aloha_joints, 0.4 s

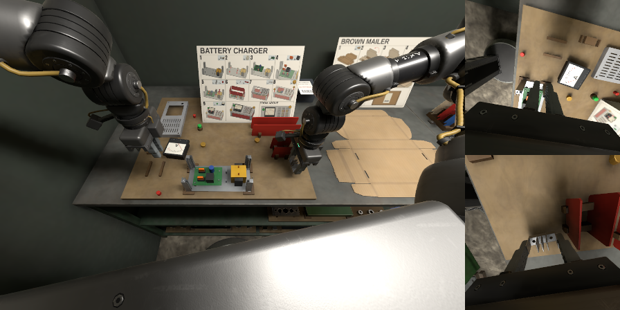R joints 110 45 -120 138 -70 -1 96, 374 -291 62, 0 0 -100, 99 -11 0, 55. L joints 120 22 -110 122 -68 19 87, 438 150 166, 0 0 -100, 98 -20 0, 13. Torso joints 719. Base. Head -11 55. Camera 122 -14 544, 56 -11 -82, -19 -98 0
[2.102, 0.390, -1.922, 2.136, -1.190, 0.338, 1.523, 0.12, 1.927, 0.779, -2.089, 2.417, -1.213, -0.025, 1.677, 0.50, 0.719, 0.000, 0.000, 0.000, -0.192, 0.960]

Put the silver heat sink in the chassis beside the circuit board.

[2.103, 0.392, -1.924, 2.131, -1.190, 0.341, 1.516, 0.11, 2.117, 0.678, -1.992, 2.445, -1.213, 0.220, 1.834, 0.41, 0.718, 0.000, 0.000, 0.000, -0.191, 0.960]
